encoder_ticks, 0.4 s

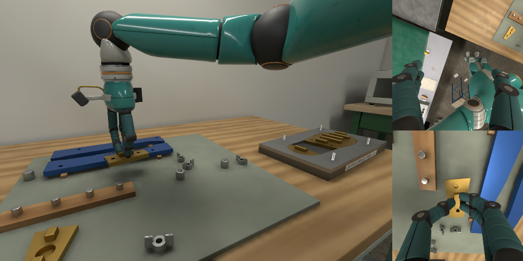R joints 77 51 -54 77 78 -95 49, 562 -240 913, 0 0 -100, 99 -17 1, 6, tips 0 -12 144, 12 10 146, -12 11 146. L joints 169 87 -119 93 -48 115 -52, 327 330 1318, 0 0 -100, 0 -100 0, 126, tips 0 75 145, 12 -74 147, -12 -74 147. Torso joints 471. Base. Head -46 16. Camera 173 -67 1069, 67 -69 -28, -72 -70 0
2927,2627,1429,2920,2939,967,2600,6,0,-12,144,12,10,146,-12,11,146,3976,3035,700,3110,1505,3361,1453,126,0,75,145,12,-74,147,-12,-74,147,471,0,0,2048,1527,2231

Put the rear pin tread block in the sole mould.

2888,2763,1461,3040,2996,954,2741,0,0,11,131,12,-9,137,-12,-8,136,3979,3037,701,3111,1505,3363,1455,126,0,75,145,12,-74,147,-12,-74,147,470,0,0,2048,1527,2231
